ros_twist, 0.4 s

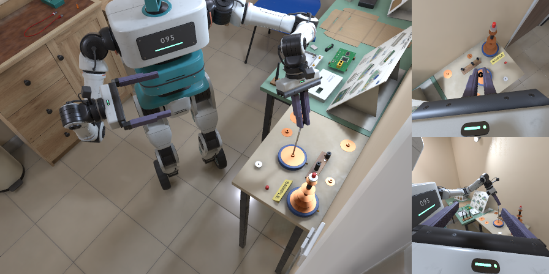R 368 -91 396, 3 100 -7, 97 -5 -24, 128. L 540 320 239, 46 3 -89, 6 -100 0, 14. Base. Camera 1034 -142 1074, -56 14 -82, 36 93 -8

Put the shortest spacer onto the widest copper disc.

right_twist: {linear: {x: 0.000, y: 0.000, z: 0.000}, angular: {x: 0.00, y: 0.00, z: 0.00}}
right_gripper: {position: 0.128}
left_twist: {linear: {x: 0.000, y: 0.001, z: -0.016}, angular: {x: 0.00, y: 0.00, z: 0.00}}
left_gripper: {position: 0.000}
cmd_vel: {linear: {x: 0.000, y: 0.000}, angular: {z: 0.000}}
